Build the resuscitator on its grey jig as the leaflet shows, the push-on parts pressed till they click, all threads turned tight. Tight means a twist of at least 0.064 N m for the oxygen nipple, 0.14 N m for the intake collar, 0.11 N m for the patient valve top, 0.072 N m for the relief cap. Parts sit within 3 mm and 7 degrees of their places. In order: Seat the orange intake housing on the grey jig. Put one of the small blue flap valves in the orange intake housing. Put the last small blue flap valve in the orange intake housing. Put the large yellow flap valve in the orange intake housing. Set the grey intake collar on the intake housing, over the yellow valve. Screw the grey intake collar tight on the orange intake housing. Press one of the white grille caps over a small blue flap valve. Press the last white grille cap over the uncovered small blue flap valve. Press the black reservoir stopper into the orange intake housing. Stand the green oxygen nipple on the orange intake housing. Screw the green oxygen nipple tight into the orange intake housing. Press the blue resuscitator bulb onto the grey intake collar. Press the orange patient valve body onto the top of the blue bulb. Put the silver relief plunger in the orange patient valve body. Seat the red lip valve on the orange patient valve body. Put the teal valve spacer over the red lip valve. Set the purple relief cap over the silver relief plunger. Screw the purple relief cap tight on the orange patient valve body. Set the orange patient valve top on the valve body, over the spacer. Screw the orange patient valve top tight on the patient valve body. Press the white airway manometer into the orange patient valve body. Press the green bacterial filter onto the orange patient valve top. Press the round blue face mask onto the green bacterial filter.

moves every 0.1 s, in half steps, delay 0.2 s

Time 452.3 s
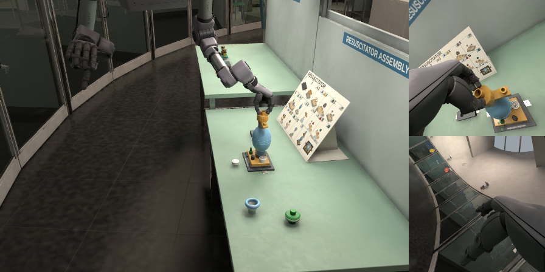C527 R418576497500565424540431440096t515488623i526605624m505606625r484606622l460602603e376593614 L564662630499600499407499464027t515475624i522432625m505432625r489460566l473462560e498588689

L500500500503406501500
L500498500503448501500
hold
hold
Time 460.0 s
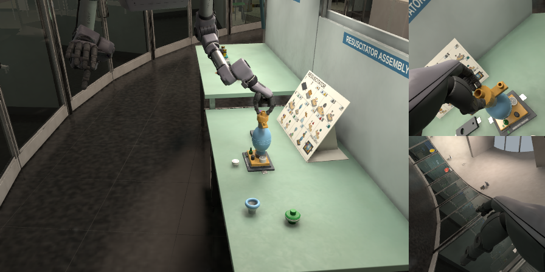C527 R418576497500565424540431440096t515488623i526605624m505606625r484606622l460602603e376593614 L564662630499600499400499492028t515475624i522432625m505432625r489460566l473462559e500584696

L500500500503402501500
L500500500501402502500
L500500500501400502500
L500498500503432501500
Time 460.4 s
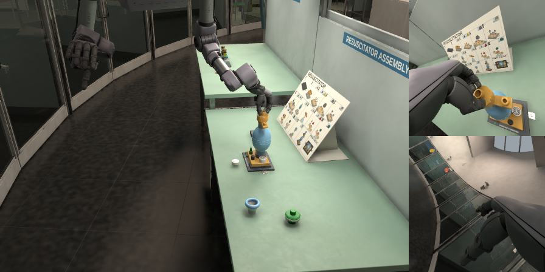C527 R418576497500565424540431440096t515488623i526605624m505606625r484606622l460602603e376593614 L564663630500600499432499426028t515475624i522432625m505432625r489460566l473462559e500593679

L502498499503474501500
hold
hold
Lm500501500
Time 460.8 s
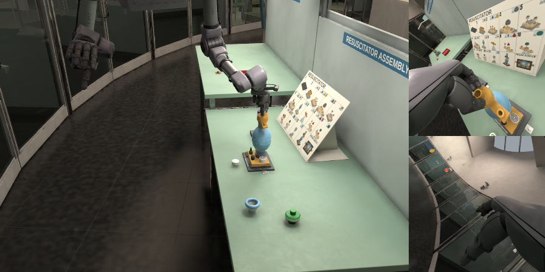C527 R418576497500566424540431440096t515488623i526605624m505606625r484606622l460602603e376593614 L564662630500600499466500406028t515475624i522432625m505432625r489460566l473462559e507596670

Lt500496500i500504500m500504500
L498502501500502500500m500505500
Lt500496500i500505500m500505500
L500500500500504500500t500497500i500505500m500505500
L500500500500506500500t500501500i500505500m500505500
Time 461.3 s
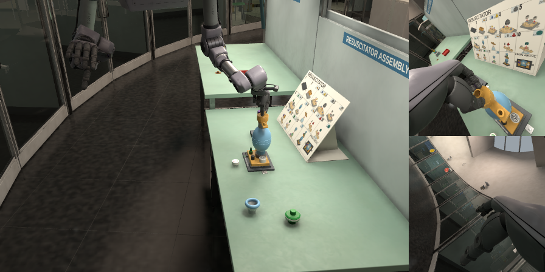C527 R418576497500566424540431440096t515488623i526605624m505606625r484606622l460602603e376593614 L564663630500600500466500406021t515472624i522435625m505436625r489460566l473462559e507596670

L500500500501512502500i500505500m500502500
L500500500500526500500i500505500m500499500
L499500498500556500500t500491498i500503499m500503498l500500499
L497500499500584500500t501482495i500506497m500508496r500500497l500500497
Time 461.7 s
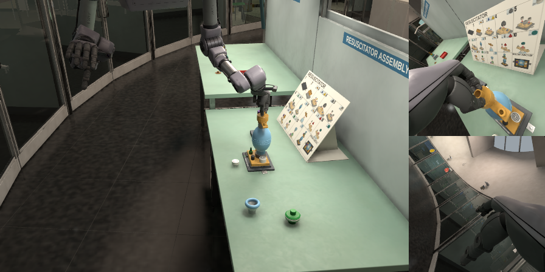C527 R418576497500566424540431440096t515488623i526605624m505606625r484606622l460602603e376593614 L564662630500600500458500409018t515473624i522440626m505440626r489460566l473462559e507596670

L499500498500596500500t502476492i499509496m500511495
L500500500499602498500i499511496r500500497
L500500500499600498500t501480493r500500497l500500498
L498500501498600501500l500500498
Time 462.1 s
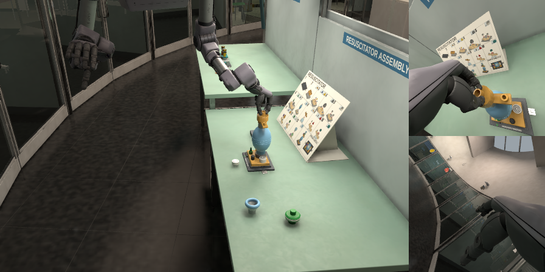C527 R418576497500566424540431440096t515488623i526605624m505606625r484606622l460602603e376593614 L564663630499600501413500451013t516469624i522440625m505440625r489460563l473462557e499592680

L498500501498600501500m500510496r500500497l500500498
L499500503497602499500r500499497l500499498
L498500501498598501500
L499500503498600501500t500480493i499511496r500499498l500499498
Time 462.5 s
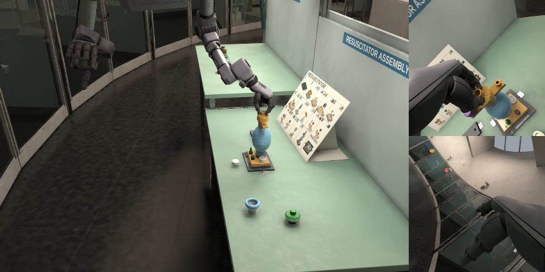C527 R418576497500566425540431440096t515488623i526605624m505606625r484606622l460602603e375593614 L563663630500600501403500524013t516469624i522440625m505441625r489460560l473462555e501583698

L501500502498590501500
L501500502498580501500r500499498l500499498
L501500502500578500500
L501500502500576500500
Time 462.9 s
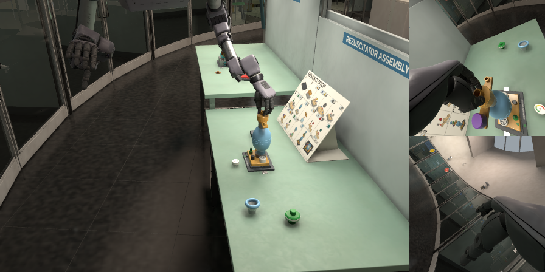C527 R418576497500566424540431440096t515488623i526605624m505606625r484606622l460602603e376593614 L563663630500600500442500582013t516469624i522440625m505440625r488459557l473461552e514573709

L501500502501576502500
L502500503501574502500
L502500503501576502500
L501500502501582502500
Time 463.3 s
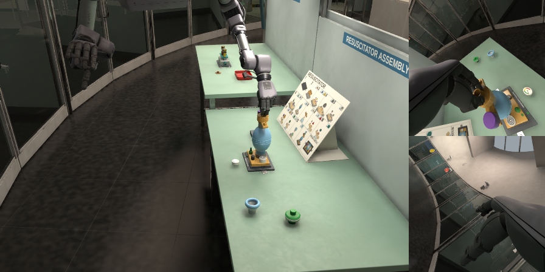C527 R418576497500566424540431440096t515488623i526605624m505606625r484606622l460602603e376593614 L563663630501600500495500600013t516469624i522440625m505440625r488458556l472460551e532565711

L501500502501590502500
L501500502501598502500
L503500501502600503500
L503500501502600503500
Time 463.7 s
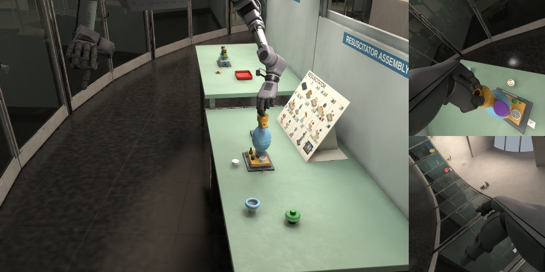C527 R418576497500565424540431440096t515488623i526605624m505606625r484606622l460602603e376593614 L563663630502600500556499583013t515469624i522440625m505440625r488458556l472460551e550560704

L503500501501600502500
L503500501503602501500
L503500501503600501500
L502500499503602501500
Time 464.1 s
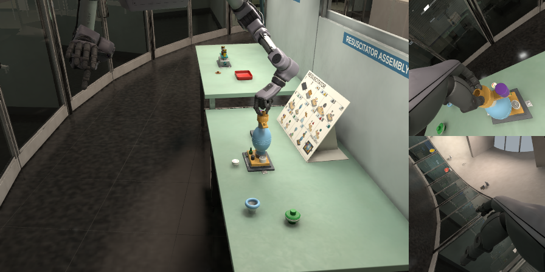C527 R418576497500565424540431440096t515488623i526605624m505606625r484606622l460602603e376593614 L563663630501600499598500522013t515469624i522440625m505440625r488458556l472460551e551571692

L502500499502600499500
L502498499503584501500
L500498500504546500500
hold
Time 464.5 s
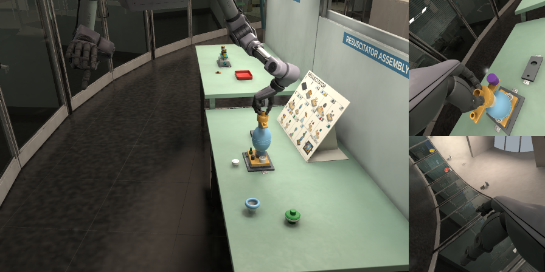C527 R418576497500565424540431440096t515488623i526605624m505606625r484606622l460602603e376593614 L563663630500600498587499450013t515469624i522440625m505440625r488458556l472460551e541585677

hold
hold
Lt500488497i499507498m500507498r500499500
Lt500498500i500501500m500501500r500499500
L502500499500498500500t500501500i500499500m500499500r500501500
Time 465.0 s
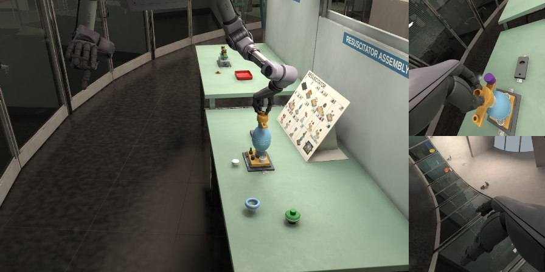C527 R418576497500566424540431440096t515488623i526605624m505606625r484606622l460602603e376593614 L563663630500600500580500440014t515469624i522440625m505440625r488458556l472460551e536589672

Lr500501500
L500500500500498500500t500500499i500499499m500499499
L500500500500496500500t500501500i500499500m500499500
L500500500500488500500t500504500i500496500m500496500
L500500500500474500500t500508500i501490500m500490500r500501504l500501503
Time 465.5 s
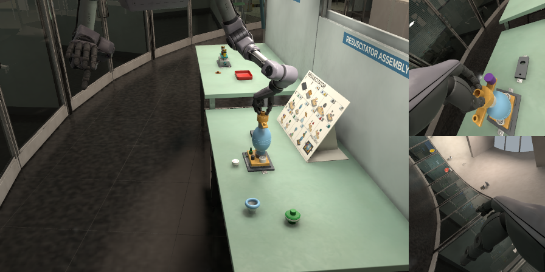C527 R418576497500566424540431440096t515488623i526605624m505606625r484606622l460602603e376593614 L563663630500600500581500441017t515471624i522439625m505438625r488458556l472460551e537589672

L501500502500448500500t500510500i501488500m500487500r500501505l500501504
L501498502499426498500t500511500i501488500m500488500r500501505l500501505
L499498503500416500500t500511500i501489500m500489500r500501506l500501505
L498500501498410501500t500510500i501491500m500491500l500501504
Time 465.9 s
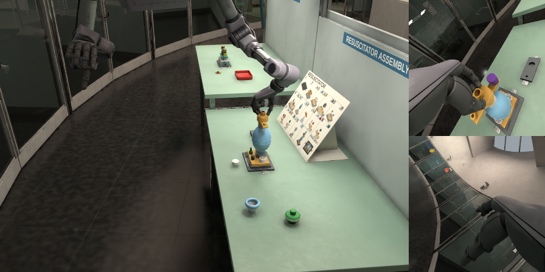C527 R417576497500566424540431440096t515488623i526605624m505606625r484606622l460602603e376593614 L563663630500600500592500460033t515478624i523430625m505429625r489459559l473461554e541585676

L499500498498412501500t500506500r500500504
L499498498498410501500t500502500
L499500498497410499500
L498500501497410499500
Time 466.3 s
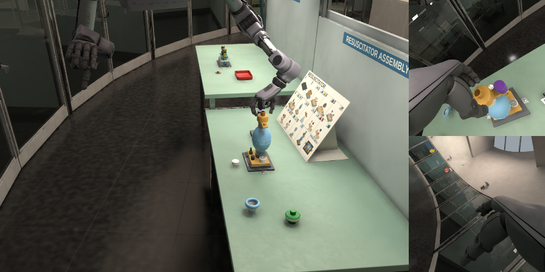C527 R418576497500566425540431440096t515488623i526605624m505606625r484606622l460602603e375593614 L563663630500600501597499524057t515490624i524418625m505417625r489460565l473462559e550573689

L498500501497412499500
L500500500497418499500
L500508500497450499500
L497516499497482499500
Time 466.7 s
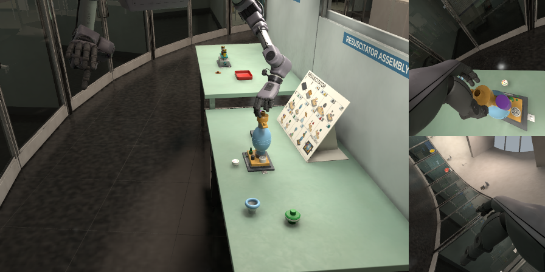C527 R418576497500566424540431440096t515488623i526605624m505606625r484606622l460602603e375593614 L563663630500600501560499580058t515490624i524417625m505417625r489460566l473462559e552562701

L499516498
L500512500500500500500
hold
hold
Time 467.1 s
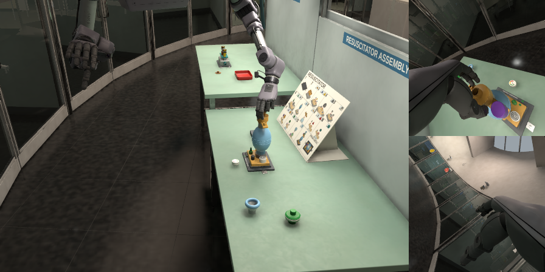C527 R418576497500566424540431440096t515488623i526605624m505606625r484606622l460602603e376593614 L563665630500600500541500591058t515490624i524417625m505417625r489460566l473462559e547562704

hold
Lt500495500i500504500m500503500
L499500498t500494500i500505500m500505500
Lt500494500i500505500m500505500
Lt500495500i500505500m500505500
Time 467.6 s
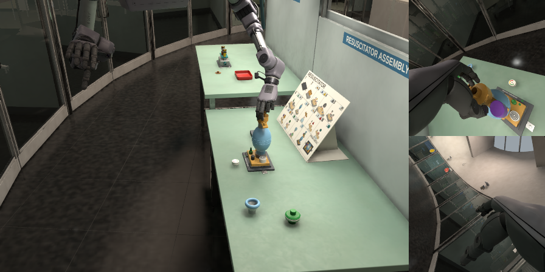C527 R418576497500566424540431440096t515488623i526605624m505606625r484606622l460602603e376593614 L563666630500600500541500591054t515488624i524419625m505418625r489460566l473462559e547563704

Lt500501500i500505500m500505500
Li500499500m500505500
Lt500494500i500502500m500502500
Lt501481498i500506499m500505498r500500497l500500498
Lt502471494i499513498m500510497
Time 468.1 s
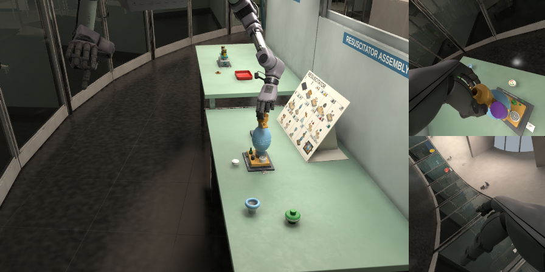C527 R418576497500566424540431440096t515488623i526605624m505606625r484606622l460602603e376593614 L563666630500600500541500591048t515487624i523423625m505424626r489460566l473462559e547563704

Lt502471493i499514497m500513496r500500497l500500497
Lt503471493i499516497m500515496r500500497
Li499517497m500516496r500500497l500500498
Lr500500497l500500498
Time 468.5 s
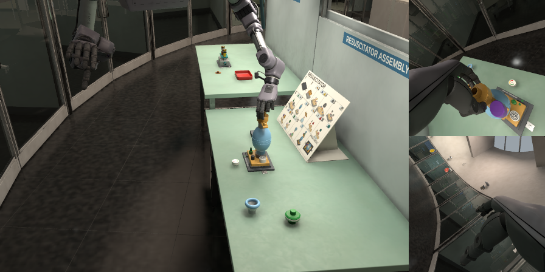C527 R418576497500566424540431440096t515488623i526605624m505606625r484606622l460602603e376593614 L563666630500600500541500591043t514482624i523424625m505424625r489460563l473462556e547563704

Lt503471492i499515497m500514496r500500497l500500498
hold
L500502500500514500500r500499497l500499498
L500502500500540500500
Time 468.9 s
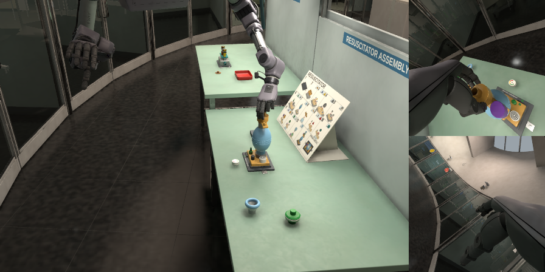C527 R418576497500566424540431440096t515488623i526605624m505606625r484606622l460602603e376593614 L563666630500600500541500591042t514482624i523425625m505425625r489460559l473462554e547563704

L500502500498544501500
L500502500498524501500r500499499l500499499
hold
hold
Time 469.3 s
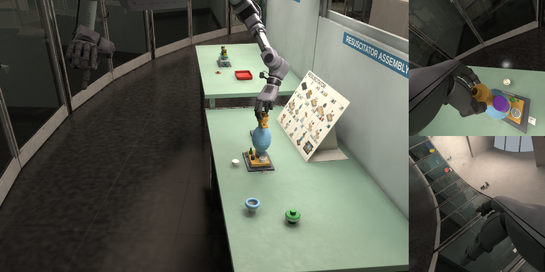C527 R418576497500565424540431440096t515488623i526605624m505606625r484606622l460602603e376593614 L563666630500600500561500579042t515482624i523425625m505425625r488459557l473461552e549565701

L500502500500528500500r500499499l500499499
L500502500500550500500
L502502499501536502500
L500502500501514502500
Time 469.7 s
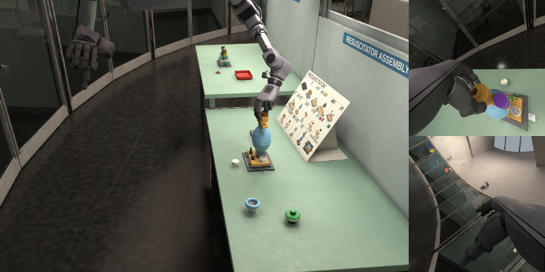C527 R418576497500566424540431440096t515488623i526605624m505606625r484606622l460602603e376593614 L563666630501600500572499570042t515482624i523425625m505425625r488458556l472460551e550566699

hold
hold
L500502500500528500500
L500502500500550500500
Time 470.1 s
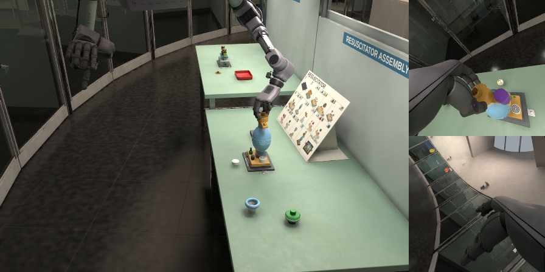C527 R418576497500566424540431440096t515488623i526605624m505606625r484606622l460602603e376593614 L563666630500600500579500561042t516482624i523425625m505425625r488457555l472460551e550568696

L500502500500536500500
hold
L501502502501504502500
hold
